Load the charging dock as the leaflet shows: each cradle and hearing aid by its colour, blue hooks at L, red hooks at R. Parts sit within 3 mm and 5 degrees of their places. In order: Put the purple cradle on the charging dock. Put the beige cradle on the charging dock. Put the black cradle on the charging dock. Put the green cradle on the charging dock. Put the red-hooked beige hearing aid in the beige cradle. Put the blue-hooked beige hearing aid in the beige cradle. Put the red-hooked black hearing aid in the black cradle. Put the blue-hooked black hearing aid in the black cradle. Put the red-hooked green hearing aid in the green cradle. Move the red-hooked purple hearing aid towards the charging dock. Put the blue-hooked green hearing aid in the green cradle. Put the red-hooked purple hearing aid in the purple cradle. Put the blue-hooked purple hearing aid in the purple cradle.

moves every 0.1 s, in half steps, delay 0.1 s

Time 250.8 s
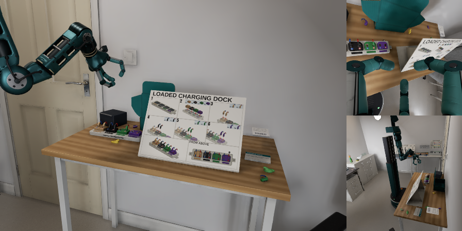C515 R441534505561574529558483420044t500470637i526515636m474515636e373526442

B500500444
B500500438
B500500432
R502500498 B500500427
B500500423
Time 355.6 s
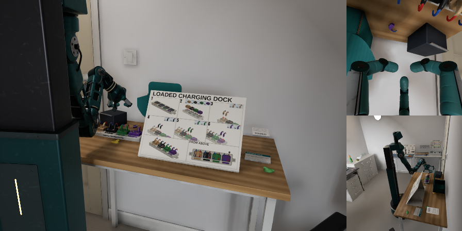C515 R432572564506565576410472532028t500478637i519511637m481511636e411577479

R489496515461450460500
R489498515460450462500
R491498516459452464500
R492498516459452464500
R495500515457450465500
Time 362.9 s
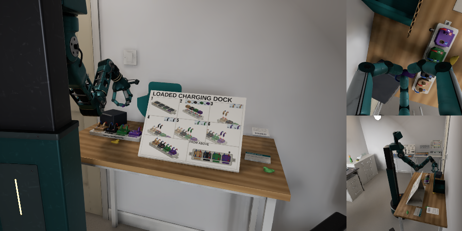C515 R436574569520598504451514414015t500488635i514508637m485509637e413562501

R538416423542504537500
R552418416542502542500
R563424410540502543500
R569432408533504537500
R574440406528506530500
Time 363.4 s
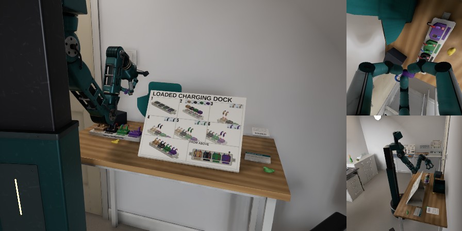C515 R443554552494592539443529423014t500488636i514508637m485509637e431567491

R578448406521508525500
R584460404517514521500i495498496
R587474406510520516500i495498496
R591490408506526511500i494498496
R592506410500530509500i494498497
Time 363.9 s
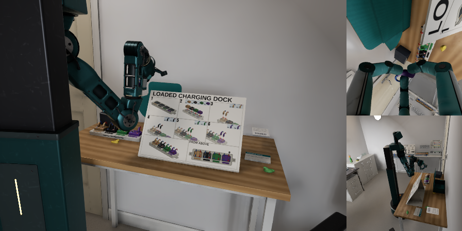C515 R465540525480577561428530438014t500488636i514508637m485509637e454566472

R590524414495536511500i494498497
R587538417491542516500i494498497
R583552420489546519500i494498497
R580560422487548523500i494498497
R577566423485550524500i494498497
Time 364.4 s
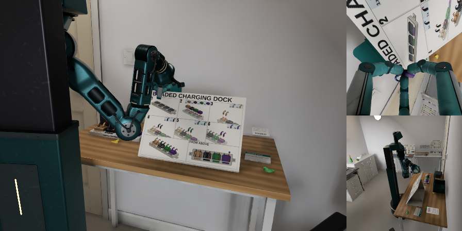C515 R489547502491577563408518466014t500488636i514508637m485509637e459568455

R575570422483552527500i494498497
R571574423484556530500i494498497
R568576424483558532500i494498497m507496496
R565576426481558531500i494498496
R559574428480558533500i494498496
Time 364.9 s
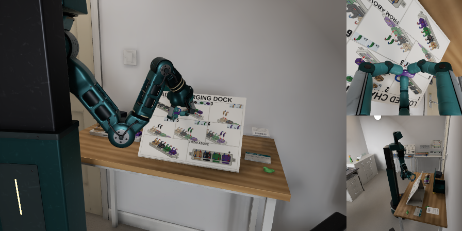C515 R508566480498583555401489513014t500488636i514508637m485509637e456571447

R555572433480560533500i494498496
R552568436479562530500i494498496
R546564439478562528500i494498496
R542560442477562527500i494498496
R539558443476562524500i494498496
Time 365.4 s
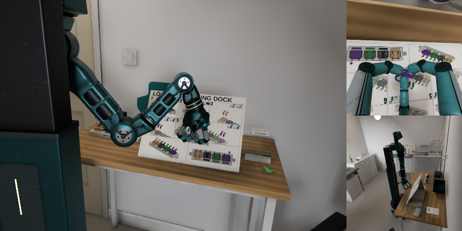C515 R521583463498590544425470559014t500488636i514508637m485509637e460569445

R537556444473562521500i494498496
R533552447471560515500t500499500i494498496
R529546452470556513500t500501499m506497496
R524540458470550508500
R519532463472542504500t500501499
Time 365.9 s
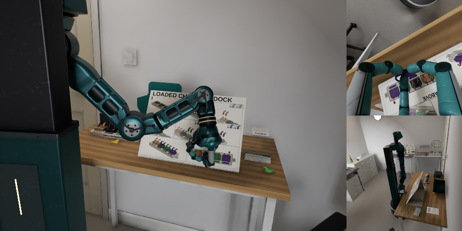C515 R531599446499598522480478596014t500488635i514508637m485509637e467563446

R515524467473534501500
R511518472478526499500
R505512480485518500500
R502506492492508498500
hold
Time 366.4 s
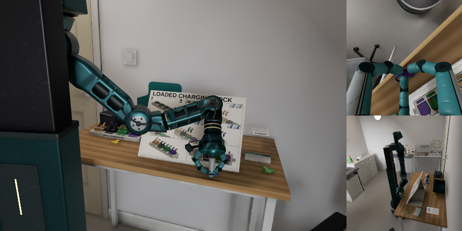C515 R534605437500600501509499600014t500488635i514508637m485509637e471559448

hold
hold
R499510502500508500500
R499522506499516502500
R499526506499512502500
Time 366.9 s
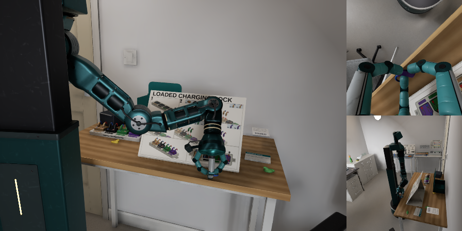C515 R534606437500600500512500599014t500488635i514508637m485509637e471559448

R500522504500506500500
R500514500
R498506499
Ri495497497
hold
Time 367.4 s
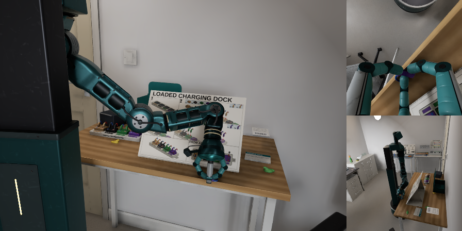C515 R534611438500600500518500598014t500488635i514508637m485509637e472558448

Ri496498498m505497497
Ri499499499m502499499
Rt500499500i501500500m499500500
Rt500498500i501501500m499501500
Rt500497500i502501500m498501500
Rt500497500i503502500m497502500
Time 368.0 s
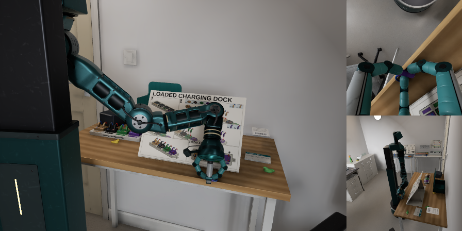C515 R534611438500600500518500598016t500487635i514508636m484509637e472558448

Rt500494500i504502500m495503500
Rt500494501m498501500
hold
hold
R500496500t500499501
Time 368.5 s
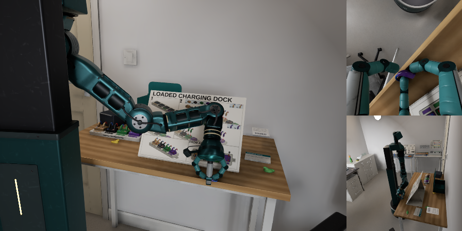C515 R534611438500600500518500598026t500480636i518511637m481511637e472558448

R503484499503500499500
R505472498504502495500
R515472496510512487500
R525478494517522477500
R533482491524530467500
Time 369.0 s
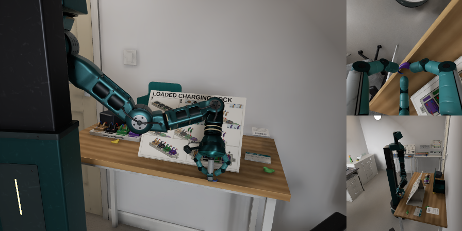C515 R536606438507600505524493597026t500479637i518511637m481511637e472558447

R536482488528538462500
R536482488533546462500
R533484491534552465500
R530484492534556469500
R525486494533556471500
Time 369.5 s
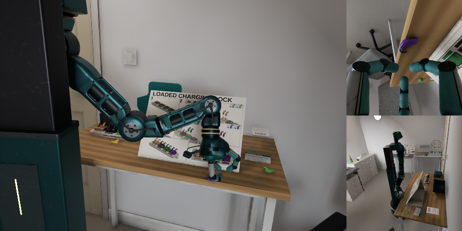C515 R546602435540589519548461579026t500479637i518511637m481511637e468562440

R520486494533558476500
R516488494535560481500
R514488493537560486500
R511490496537560491500
R510492498536562494500
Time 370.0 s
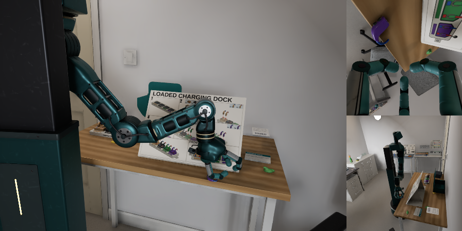C515 R552597433569572513568430523026t500479637i518511637m481511637e463566436

R505494498536562499500
R501496498538560504500
R498498499538560509500
R498500499538560513500
R497502501537558515500
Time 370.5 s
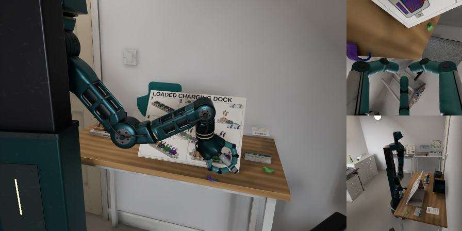C515 R553596433570572497565435460026t500479637i518511637m481511637e463566435

R493502501537558519500
R490504502538558522500
R488506501537556524500
R487506500538556527500
R485506500538554527500
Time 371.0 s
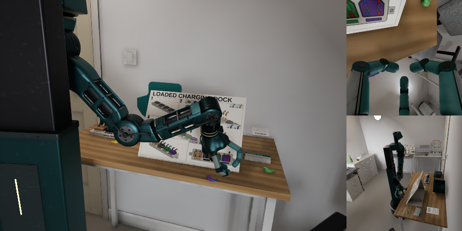C515 R550598433551586491540467414026t500479637i518511637m481511637e466564433

R487508500538552527500
R484508501539552529500
R482508501540552532500
R482510501540550532500
R482510501540548532500
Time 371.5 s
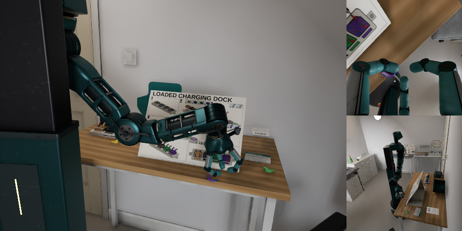C515 R546600434525597506496507400026t500479637i518511637m481511637e468561428

R480510500541546534500
R480510500543546535500
R482512501543546535500
R482512501541544534500
R482512501541540534500
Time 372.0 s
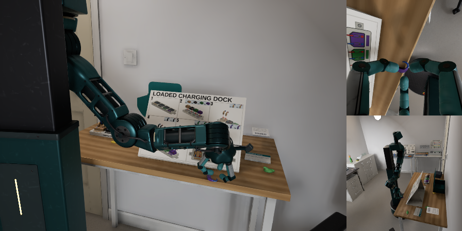C515 R540603435504592538449535421026t500479637i518511637m481511637e467560422

R482512501540538534500
R485512500534532531500
R487512499528526526500
R492508498522522519500
R494506499517518515500
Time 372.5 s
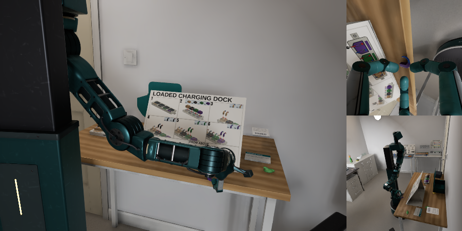C515 R536605436496575566420537453026t500479637i518511637m481511637e465560417

R496502500511510509500
hold
hold
hold
R497512507t500501500i499500500m502499500
R493524515498500499500
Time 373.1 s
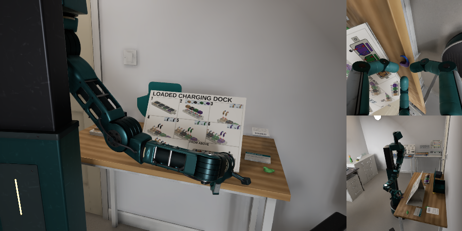C515 R535606436497570571415535461026t500479637i518511637m481511637e463561416

R492526516
R496520514
R498510508
R501504503
hold
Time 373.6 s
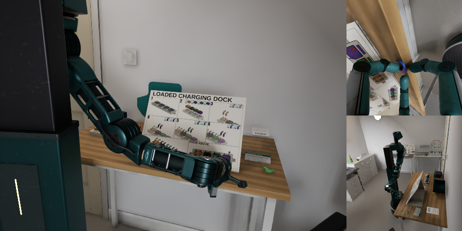C515 R534611439497571570415535461024t500480637i518510637m483510637e462563418

hold
Rt500502500i497499500m503498500
Rt500505500i496497500m505497500
hold
Rt500504500i495497500m505497500
Rt500499500i495497500m501499499
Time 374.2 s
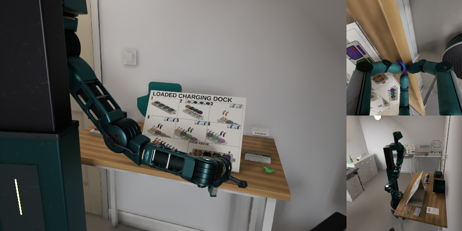C515 R535611439497571571415535461016t500484637i514508637m486508637e462563418

hold
Rt500502498i498499498m504498497
Rt500504497i496498496m506497496
Rt500504498m505497497
R499496502i498499498
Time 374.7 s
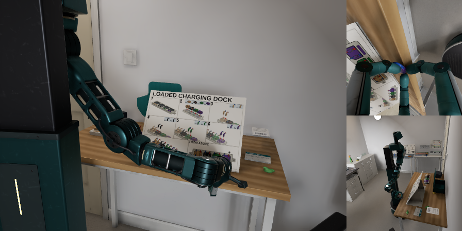C515 R534611439497571571415535461012t500484636i511507636m488507636e462563418

R499494502m502499499
R500492500
R500490500
R501482507
R503476517
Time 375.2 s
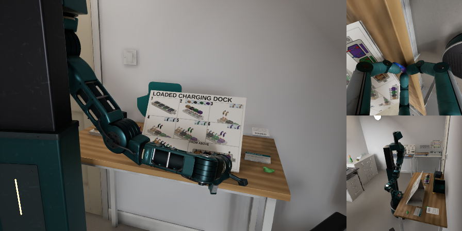C515 R535609439497571570415535461010t500485636i511506635m491505635e462563418

R506464529498498499500
R505450542497494497500
R495432555492484494500
R485420566486476491500
R476410575479472488500t500504498i498498499m501500500
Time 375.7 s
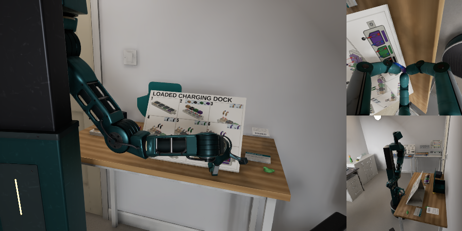C515 R535596450494574566419536453010t500485636i511506635m491505635e462565423

R472404580476474485500i497497499m502500500
R467400582476476480500t500504497i497497499m502499500
R464400583475480478500t500504497i497497498
R461402584477484474500i497497498m502499499
R461404584480488471500i497497498
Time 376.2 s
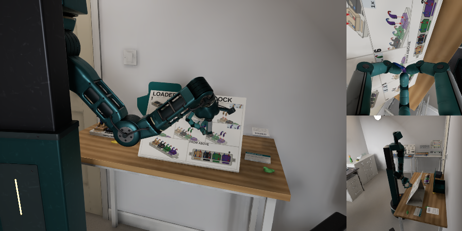C515 R528573469495587548436534431009t500485636i511506636m491505635e465564435

R460406583486490469500i497497498m502500499
R455408583489492466500i497497498m501500500
R452412586492496465500t500503498i498497498m500501500
R448418588495498467500i498497498m500501500
R443430595499498473500i498497498m500501500
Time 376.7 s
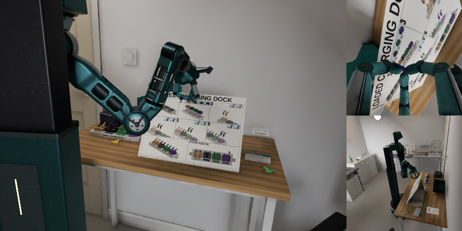C515 R516546493521591535454541421009t500485636i511506636m491505635e468561451

R438444597499496478500t500502498i499498499m500501500
R432466601497494483500i499499500m501500500
R424490602492494490500
R420520597484490492500t500502499
R415542589475484493500
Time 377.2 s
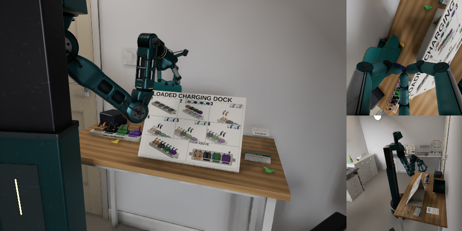C515 R499537519535588532464544417009t500485636i511507637m491505635e462558475

R413562574466478489500
R413574559459472483500i498498498m501500499
R414586544459472483500i498497498m502500499
R414592533462476487500t500503499i497497498m502499499
R416596521466488493500i498498499m501500500
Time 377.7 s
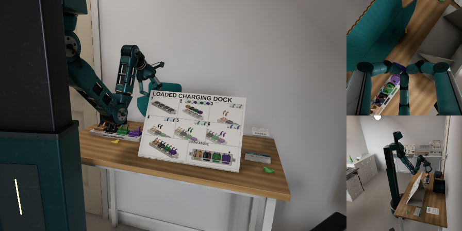C515 R477556536541591509487516402009t500485636i511507636m491505635e439564489

R420598511469498497500i498498499
R424596507468504498500i497497498m501500499
R431592506468504498500t500503498i497497498m502500499
R443580504469502497500i496497498m502500499
R452570504470498493500i497497498m502500499
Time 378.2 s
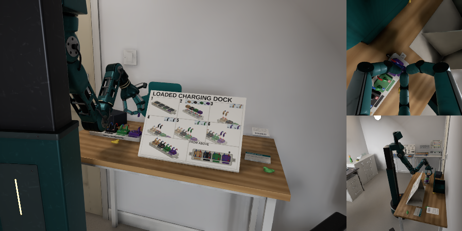C515 R457581538543588482489485402008t500486636i511506637m492505635e421573485

R466556502477498494500i497497498m501500499
R478544501484498497500i497497497m501500499
R489526499492498498500
Ri497497497m501501500
R500500500
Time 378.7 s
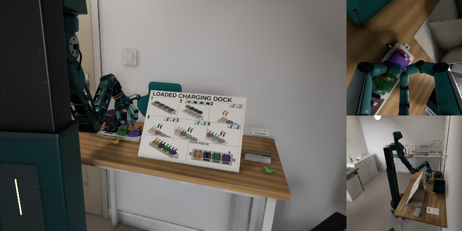C515 R451592538547582468489469405007t500486636i511506636m492504634e415574484

Ri497497498m501501500
R500500500i497497498m501501500
R500506500506504496500i497497498m501501500
R500514500509508489500i497497498m501501500
R497518501511508485500i497497498m501501500
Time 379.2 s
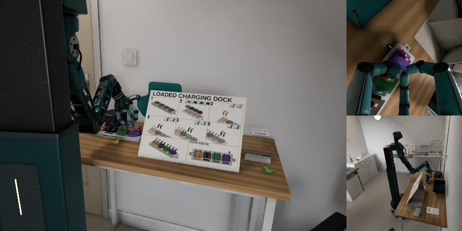C515 R451593538548582470487473405008t500486636i511506637m492504634e414574483

R497518501511508485500i497497498m501501500
R498514499509506489500i497497497m501501500
R498508499508504493500i497497497m501501500
R500506500504502495500i497497497m501502500
R500504500i497497498m501502500
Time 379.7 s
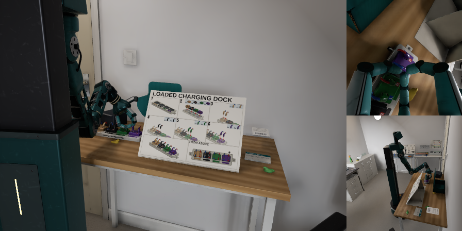C515 R450597538555579473479482404008t500486636i511506636m492504634e412577478

R500506500501500498500i497497498m501502500
R499506502i497497498m501502500
R500508500i497497498m501502500
R500506500i497497498m501502500
Ri497497498m501502500
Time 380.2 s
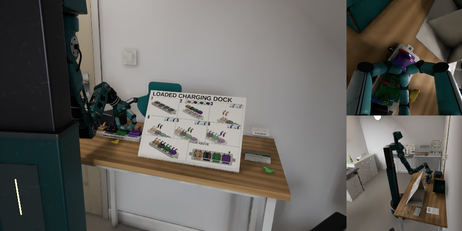C515 R450598538556579473478483404008t500486636i511506636m492505634e411578477

R500502500i498498498
Rt500502499i498498499
hold
hold
R500502500
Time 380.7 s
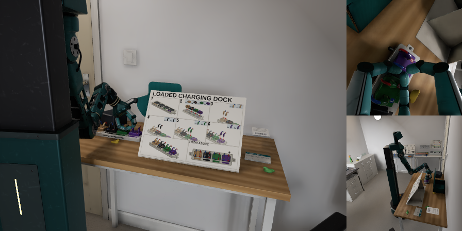C515 R450599538556579473478483404008t500486636i511507637m492505634e411578477

R500506500
R500508500
R500506500
hold
hold
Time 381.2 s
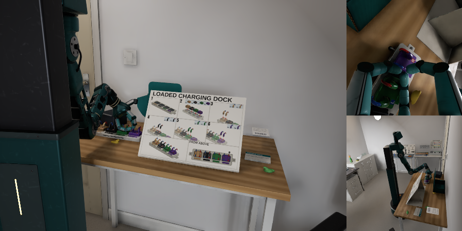C515 R451600538556579473479483404008t500486637i511507637m492505634e411578476

hold
R499502502499500502500t500501499i499499499
R498502504497498501500t500500501i499500500
Rt500499500i501500500m499501500
R499502502t500498500i502501500m498501500
R497500501t500497499i502501500m497502501
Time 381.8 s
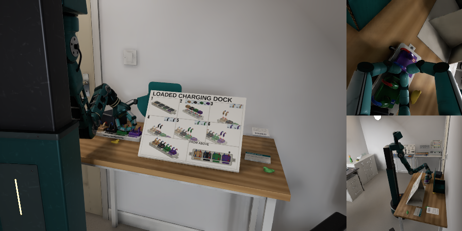C515 R450600539555579473479481404009t500485637i512507637m492504634e411578477

R496496500i503502500m496502501
R493490501t500497500m495503502
R492482503t500499500m496503501
R489472504m496502501
R487464505i501500499m497502501
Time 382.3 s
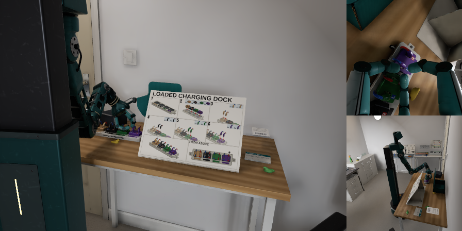C515 R449598539555579473480481404017t500481637i515509637m488507635e411577478

R483464503
R480468500
R487480500
hold
R500500500
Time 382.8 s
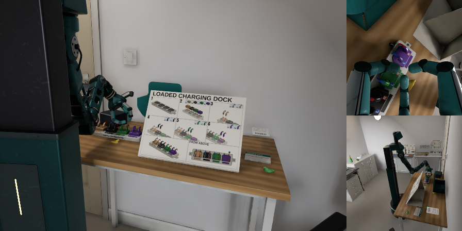C515 R445590540555579473479482404020t500481637i516509636m485509636e409575482

hold
Ri498499501
Ri504502502
Ri504502502
Ri504502502
Ri504502502
Ri504502502
Ri504502502
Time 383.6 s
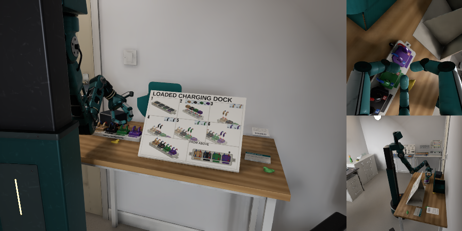C515 R445590540555579473479481404023t500481637i519511639m485509636e409575482

Ri504502502
Ri504502502
Ri504502502
Ri504502502
Ri504502502
Ri504502502
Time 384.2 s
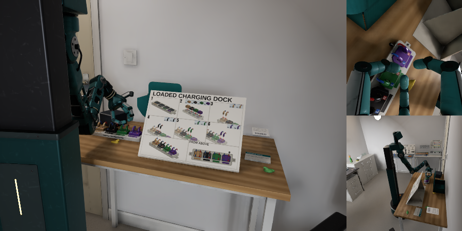C515 R445590540555579473479481404028t500481637i527515643m485509636e409575482

R500500500498498499500i515509504
R499496502493490497500i515509503
R497494503487480494500i516509503
R495490506482470492500i516509501
R496486509477462487500i516509500
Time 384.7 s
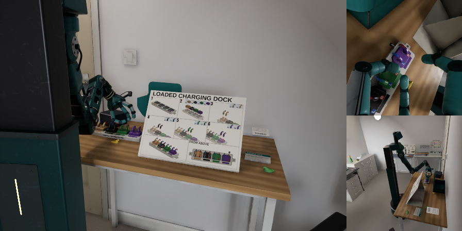C515 R445589540560575474489475404041t500481637i544525647m485509636e409575482

R495484511473454483500i516509499
R495484511467448480500i516509498
R494482513465444480500i515509497
R493480515465444480500i512507498
R493482515464444477500i510506498
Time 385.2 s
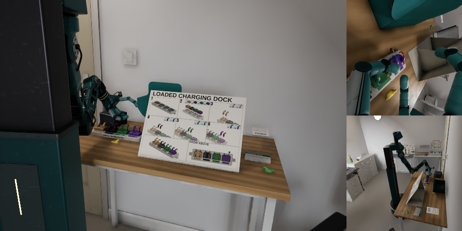C515 R444584544580558488524449418059t500482637i567539646m485509636e406576481

R495482515465444475500i508504499
R497484516465444475500i507504499
R500484515465444475500i506504499
R500486515464444477500i506504499
R500488515464444477500i506504498
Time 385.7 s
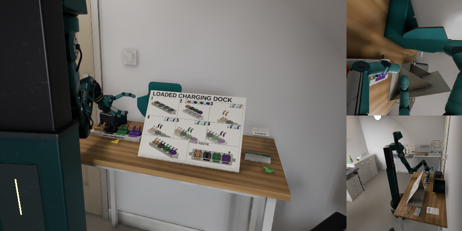C515 R443579549590539517543420458068t500482637i579546644m485509636e405578477

R500490513465444475500i506504498
R503490512467442476500i506504498
R505492513467442476500i506503498
R504496511468444474500i506503497
R505500509468444474500i506504497
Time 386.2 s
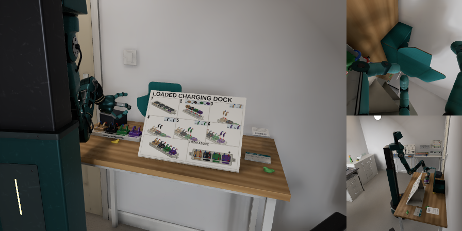C515 R443577553581532548535406503075t500482637i588551641m485509636e407580472

R505502509466442473500i506504496
R506502507467442472500i506503496
R506506505469444472500i506503496
R505508503469444472500
R505508503466444473500i502501498
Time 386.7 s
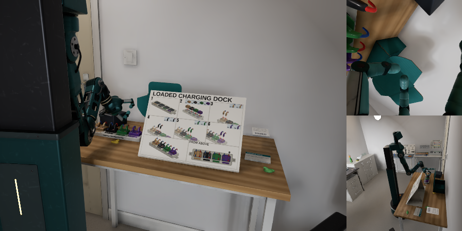C515 R444577556553535577496410544083t500482637i598557635m485509636e410582467

R506508501464444472500
R506510501464444472500
R507512499466446473500
R506512496465446475500
R507512494465444475500i501501499
